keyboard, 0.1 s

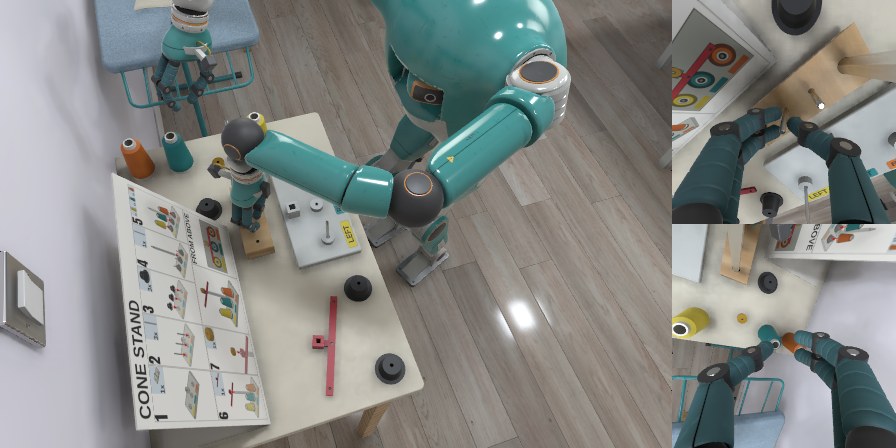R -276 713 674, -27 93 -26, -70 -37 -61, 22, tips 0 -20 145, 12 19 146, -12 19 147. L -153 897 522, -4 100 -7, 42 8 90, 5, tips 0 12 145, 12 -11 147, -12 -10 147. Base. Camera 964, 2 87 49, 100 -2 0

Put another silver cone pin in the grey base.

L> x5 thumb 0 -1 0 index 0 1 0 middle 0 1 0
